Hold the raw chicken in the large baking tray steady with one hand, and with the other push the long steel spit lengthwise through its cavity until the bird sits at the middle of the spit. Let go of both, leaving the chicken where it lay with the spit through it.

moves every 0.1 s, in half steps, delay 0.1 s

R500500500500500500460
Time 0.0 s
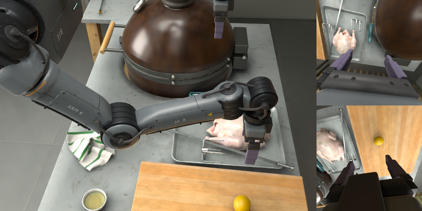C546 R557706404500600500488500401094e468662391 L549685529500600500511500599094e492587566

R502504503499502498460 L501498494500506500500
R507510510498504494460 L504492485500514500500
R510514515499506491500 L506488477500522500500
R510516515499506491460 L508486470500528500500
R513520518498508490460 L509484467500532500500
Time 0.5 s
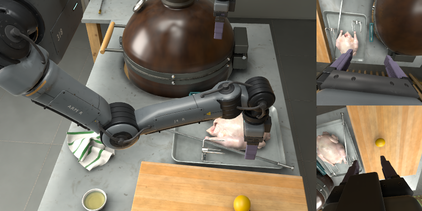C546 R559709407505600499485500401058e468663391 L550683525500600500524500597094e494586564

R515522521496510488469 L509482467500534500500
R514522524495508486500 L508484465500536500500
R516524523497510485500 L509484464500536500500
R516526523497510485500 L510482462500534500500
R517524525497510485500 L511482463500534500500e518480470
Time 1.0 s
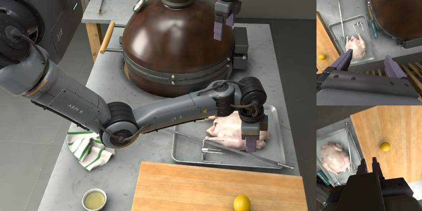C546 R563715413516599494476499403020e467663393 L552678515500600500555500583094e498583558

R517524525495510486500 L509482464500536500500
R518524522495510486500 L508482465500536500500
R518522522497510485500 L509482464500534500500
R515522521497510485500 L508484463500534500500
R512522521496508488500 L509484464500534500500
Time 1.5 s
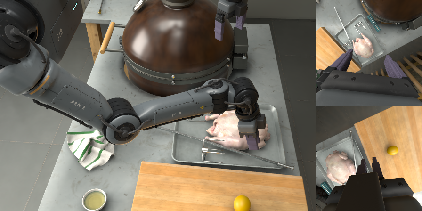C546 R568722419529595488466499406020e467662395 L555673505500600500580500560094e502579551

R511518519498508490500 L509484467500534500500
R511514516498506490500 L508486470500528500500
R512514514498506490500 L506488474500522500500
R507510510 L504492485500516500500
hold
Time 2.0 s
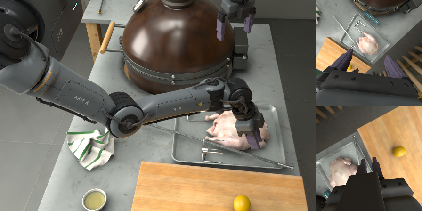C546 R571727424537591484460500408020e469660399 L557670497500600500593500536094e506576544

L500500500
hold
hold
B500505500
B500518500
B500533500
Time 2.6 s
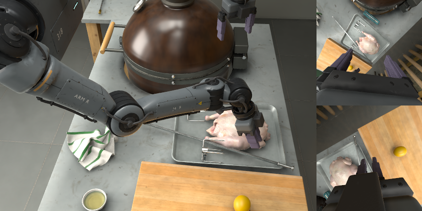C546 R571727425537591484460500408020e469660400 L557670498500600500594500535094e506576544

L501498504 B500542500
B500541500
B500531500
B500514500
hold
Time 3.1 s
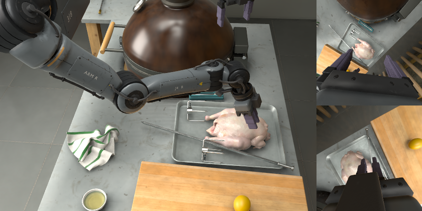C546 R573727446537592484460500408020e471660420 L560669518500600501594500535094e508576563

hold
hold
hold
hold
hold
R500506500e500506500 L500506500e500506500
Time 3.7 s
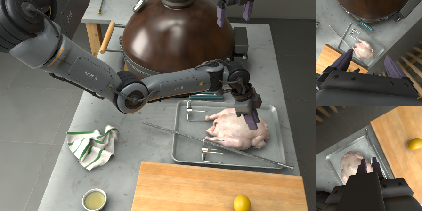C546 R573727444537591484460500408020e471660420 L559669517500600500594500535094e508576564

R500520500e500520500 L500520500e500520500
R500534500e500534500 L500534500e500534500
R500544500e500540500 L500544500e500542500
R500552500e502540503 L500552500e502546499
R500548500e501540502 L500548500e500544500
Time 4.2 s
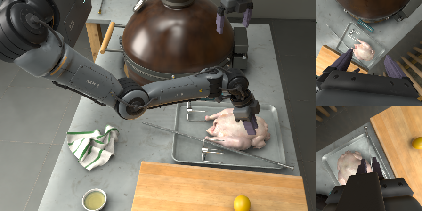C546 R573735444537591484460500408020e472666420 L560678517500600500594500535094e508583564

R500542500e500540500 L500542500e500542500
R502538499e500540500 L500538500e500540500
R500538500e500540500 L498538501e498540501
R500540500e500540500 L500540500e500540500
R500540500e500540500 L500540500e500540500
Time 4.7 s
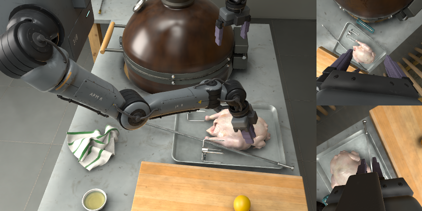C546 R573747445537591484460500408020e472678420 L559690517500600500594500535094e508594564

R500538500e499540498 L500538500e500540500
R500538500e499540498 L500538500e500538500
R499532498e499542498 L500532500e498536501
R500520500e498536497 L500520500e498526501
L500506500
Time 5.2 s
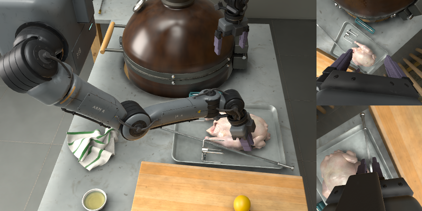C546 R573757444537592484460500408020e471689420 L559700517500600500594500535094e508605564

hold
hold
hold
hold
R497520499
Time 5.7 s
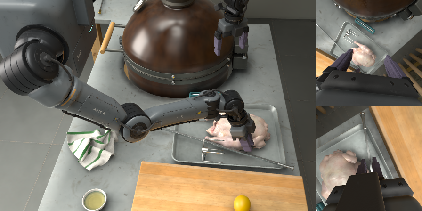C546 R573758444537591484460500408020e472691420 L559700517500600500594500535094e508607564

R494540499499502498500
R494548499
R499544498500500500500
R502538499
R499532503
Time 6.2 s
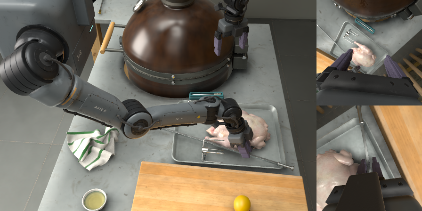C546 R573768444537591483459500409020e472690422 L560700517500600500594500535094e508607564

R495524503
R492522503498500501481
hold
R489518505
hold
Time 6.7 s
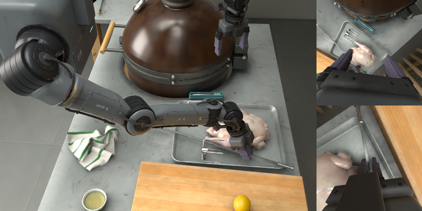C546 R574770443538591483459501409016e474687424 L560700517500600500594500535094e508607564

hold
hold
R493508505501498502500
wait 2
R495500506499500498500
R496494508498500497500
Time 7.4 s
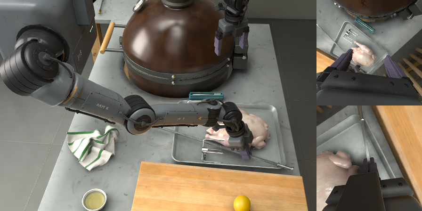C546 R573771444538591483459500409007e475687424 L560700517500600500594500535094e508607564

R500484510495502493500
R502476513496504491500
R507470517496504488500
R509468516495502489500
R508466512495502489500
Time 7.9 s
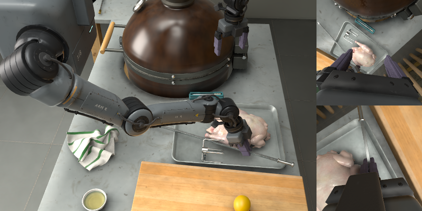C546 R573767446542588480457500410007e473689424 L559700517500600500594500535094e508607564

R509462513496500488500
R508460512
R503462505
R500464500503500505500
R498466501504498509500
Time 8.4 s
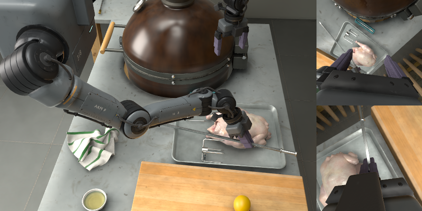C546 R574758448548584477457500410007e471691422 L559700517500600500594500535094e508607564

R500470500505498511500
R500476500506498513500
R500482500505498511500
R501486502503498508500
R498494501502500506500
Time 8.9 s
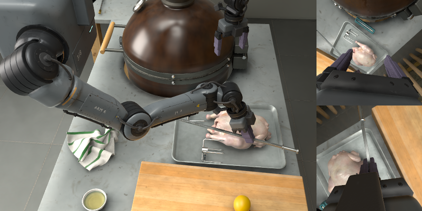C546 R574751448541590482459500409007e472690421 L559700517500600500594500535094e508607564

hold
hold
hold
R493496500499494503500 L502500499500502500500
R483492500499488503500 L502500499500504500500
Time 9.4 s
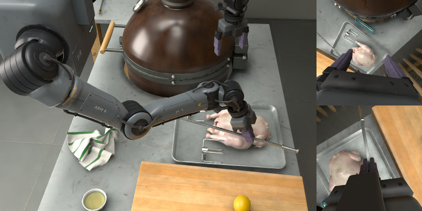C546 R574750448539590482460500409007e472690421 L559700517500600500594500535094e508607564

R470490499498482504500 L501500497498506501500
R460490501498476504500 L502500496498506501500
R450486501496470505500 L505500497497508499500
R440484501493464505500 L504502495497510499500
R432480503492458503500 L504502495498512501500
